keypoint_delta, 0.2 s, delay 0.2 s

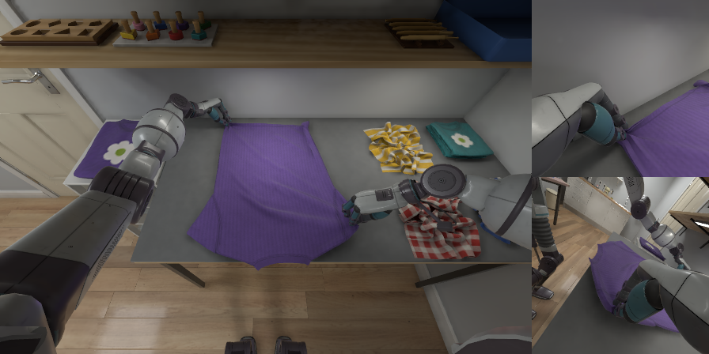R 282 621 279, -12 99 1, -98 -12 13, 0, tips 20 48 154, 30 63 155, 6 64 154. L -187 661 805, 49 87 7, -30 24 -92, 0, tips 19 -48 154, 31 -61 154, 6 -63 156. Base. Head 0 54. Camera 1488, 0 81 58, 100 0 0

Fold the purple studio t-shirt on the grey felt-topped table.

R513500499501501499501501499t506540481i497472486m501489494 L500500500499501496501499504t504479493i498513495m500508496 B500500500 E500500
